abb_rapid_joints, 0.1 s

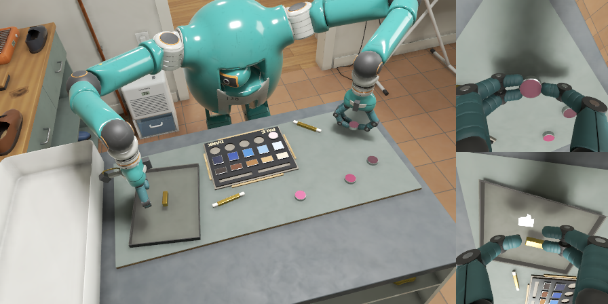R joints 105 82 -68 83 -81 97 17, 554 -382 86, 0 0 -100, -99 -16 0, 27, tips 0 -23 129, 12 21 130, -12 22 130. L joints 126 88 -98 117 -75 79 97, 451 280 44, 0 0 -100, 70 71 0, 23, tips 0 20 128, 12 -20 130, -12 -20 130. Torso joints 400. Base. Camera 1187 -213 877, -67 8 -74, 22 97 -10
T_ROB_R: MoveAbsJ [105.2,82.0,-68.0,82.9,-81.1,97.0,17.3], vmax, fine, tool0;
T_ROB_R: g_MoveTo 27.5;
T_ROB_R: Set_thumb [0.0,-22.9,129.1];
T_ROB_R: Set_index [11.5,21.5,130.3];
T_ROB_R: Set_middle [-11.5,21.8,130.4];
T_ROB_L: MoveAbsJ [125.6,88.1,-97.6,116.7,-75.0,79.3,97.4], vmax, fine, tool0;
T_ROB_L: g_MoveTo 23.3;
T_ROB_L: Set_thumb [0.0,20.3,128.5];
T_ROB_L: Set_index [11.5,-19.7,129.8];
T_ROB_L: Set_middle [-11.5,-20.4,129.8];
Set_torso [399.5];
Set_base [0.0,0.0,0.0];

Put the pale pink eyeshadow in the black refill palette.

T_ROB_R: MoveAbsJ [105.1,82.0,-68.1,82.9,-81.1,96.9,17.3], vmax, fine, tool0;
T_ROB_R: Set_thumb [0.0,-22.1,129.2];
T_ROB_R: Set_index [11.5,20.9,130.2];
T_ROB_R: Set_middle [-11.5,21.7,130.3];
T_ROB_L: MoveAbsJ [128.9,81.1,-97.9,119.9,-73.7,77.9,107.5], vmax, fine, tool0;
T_ROB_L: g_MoveTo 8.3;
T_ROB_L: Set_thumb [0.0,17.2,127.3];
T_ROB_L: Set_index [11.5,-16.3,128.6];
T_ROB_L: Set_middle [-11.5,-16.8,128.5];
Set_base [-0.1,0.2,0.0];
